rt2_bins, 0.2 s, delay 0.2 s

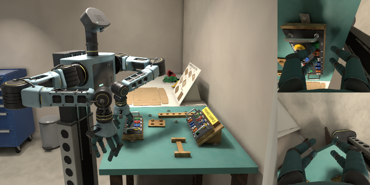R 364 -390 112, 0 0 -100, -99 11 0, 38, tips 18 -27 131, 19 27 131, -19 26 131, -19 -26 131. L 230 -22 66, -11 27 -96, -91 -42 -1, 36, tips 19 25 131, 19 -27 131, -19 -24 131, -19 24 131. Base. Camera 819 -1060 561, -41 87 -26, 91 42 -3

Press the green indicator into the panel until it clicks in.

0 128 128 128 128 128 128 169 128 128 128 128 128 128 128 128 128 128 128 128 128 128 128 128 128 128 182 128 128 128 128 129 129 128 128 128 128 128 128 128 128 128
